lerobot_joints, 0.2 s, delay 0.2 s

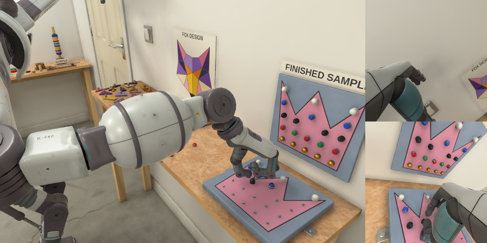R joints 29 75 2 94 51 -65 42, 663 -730 879, 0 0 -100, 83 -56 0, 0, tips 24 44 133, 27 74 135, 9 54 93. L joints 148 46 -72 133 73 -102 80, 561 94 1345, 36 3 -93, -93 1 -36, 119, tips 22 14 152, 30 -130 154, 6 -130 154. Torso joints 411. Base. Camera 249 -1147 1346, 39 80 -46, 89 -45 -3
{"right_j1.pos": 29.4, "right_j2.pos": 74.6, "right_j3.pos": 2.1, "right_j4.pos": 94.0, "right_j5.pos": 50.8, "right_j6.pos": -64.6, "right_j7.pos": 42.2, "right_grip.pos": 0, "right_thumb_x.pos": 24.1, "right_thumb_y.pos": 43.7, "right_thumb_z.pos": 133.2, "right_index_x.pos": 27.0, "right_index_y.pos": 73.5, "right_index_z.pos": 135.4, "right_middle_x.pos": 8.8, "right_middle_y.pos": 54.5, "right_middle_z.pos": 92.9, "left_j1.pos": 148.4, "left_j2.pos": 46.5, "left_j3.pos": -72.0, "left_j4.pos": 133.0, "left_j5.pos": 72.9, "left_j6.pos": -101.8, "left_j7.pos": 80.4, "left_grip.pos": 100, "left_thumb_x.pos": 21.5, "left_thumb_y.pos": 13.5, "left_thumb_z.pos": 151.9, "left_index_x.pos": 29.9, "left_index_y.pos": -129.7, "left_index_z.pos": 153.6, "left_middle_x.pos": 5.8, "left_middle_y.pos": -130.2, "left_middle_z.pos": 154.5, "t1.pos": 410.8, "forward.pos": 0.0, "left.pos": 0.0, "turn_left.pos": 0.0}

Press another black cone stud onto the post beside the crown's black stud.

{"right_j1.pos": 28.7, "right_j2.pos": 74.9, "right_j3.pos": 2.8, "right_j4.pos": 94.2, "right_j5.pos": 51.2, "right_j6.pos": -64.7, "right_j7.pos": 42.2, "right_grip.pos": 0, "right_thumb_x.pos": 24.1, "right_thumb_y.pos": 47.4, "right_thumb_z.pos": 133.3, "right_index_x.pos": 27.3, "right_index_y.pos": 65.7, "right_index_z.pos": 135.5, "right_middle_x.pos": 8.8, "right_middle_y.pos": 54.6, "right_middle_z.pos": 93.3, "left_j1.pos": 148.4, "left_j2.pos": 46.5, "left_j3.pos": -72.0, "left_j4.pos": 133.0, "left_j5.pos": 72.9, "left_j6.pos": -101.8, "left_j7.pos": 80.4, "left_grip.pos": 100, "left_thumb_x.pos": 21.5, "left_thumb_y.pos": 13.5, "left_thumb_z.pos": 151.9, "left_index_x.pos": 29.9, "left_index_y.pos": -129.7, "left_index_z.pos": 153.6, "left_middle_x.pos": 5.8, "left_middle_y.pos": -130.2, "left_middle_z.pos": 154.5, "t1.pos": 410.8, "forward.pos": 0.0, "left.pos": 0.0, "turn_left.pos": 0.0}
